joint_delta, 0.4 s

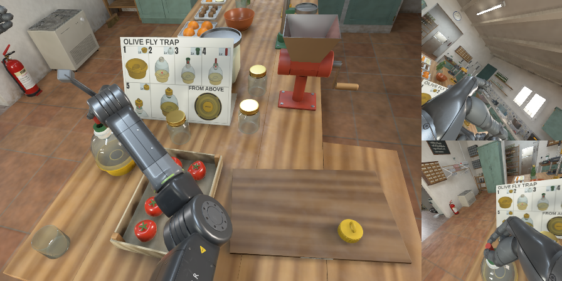R joints 61 1 -48 75 39 -58 70, 591 154 234, 0 74 -67, 100 0 0, 6, tips 15 29 124, 16 55 126, 7 45 62, -11 43 56, -22 42 51. L joints 50 31 5 91 106 -64 39, 508 222 506, -11 -99 7, -94 9 -32, 96, tips 15 12 123, 21 -106 124, 4 -106 125, -13 -107 122, -28 -104 102. Torso joints 380. Camera 127 -317 681, 65 20 -74, 20 -98 -10

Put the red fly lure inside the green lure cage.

R498504501504502499499494t502513496i502489496m500500500r500500500l501499500
